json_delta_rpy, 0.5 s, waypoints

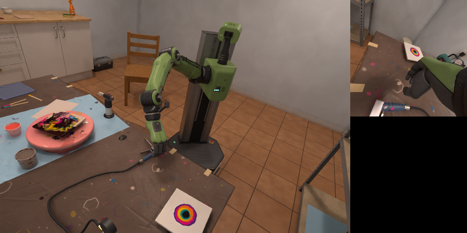R 614 -456 845, -3 -4 -100, 95 30 -4, 18, tips 15 31 123, 21 67 125, 4 62 125, -12 71 122. Camera 1203 -560 1431, -80 21 -56, 16 98 14

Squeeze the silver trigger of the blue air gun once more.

{"arm": {"position": {"x": 0.9, "y": -0.4, "z": -0.3}, "rotation": {"roll": 0.2, "pitch": -0.2, "yaw": 0.0}, "grip": 0.08, "thumb": {"thumb_x": -0.2, "thumb_y": 2.9, "thumb_z": 1.1}, "index": {"index_x": 0.0, "index_y": -7.9, "index_z": 0.5}, "middle": {"middle_x": 0.1, "middle_y": -8.9, "middle_z": 0.5}, "ring": {"ring_x": 0.0, "ring_y": -9.6, "ring_z": 0.0}}}
